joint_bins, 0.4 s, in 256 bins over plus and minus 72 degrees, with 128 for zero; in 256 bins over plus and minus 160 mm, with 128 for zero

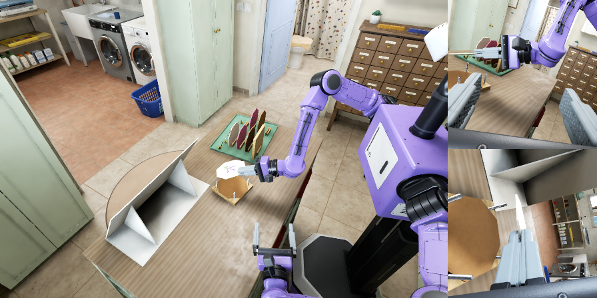R joints 119 -6 43 99 18 79 32, 606 24 122, 94 -3 -35, 34 -17 92, 2. L joints 118 72 29 91 50 -95 90, 468 285 163, 8 -100 6, -99 -7 13, 94. Torso joints 775. Base. Camera 542 709 868, 14 -73 -67, -98 -19 -1

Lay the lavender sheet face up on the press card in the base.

123 121 129 124 123 138 125 0 128 128 128 128 128 128 128 255 128 128 128 128
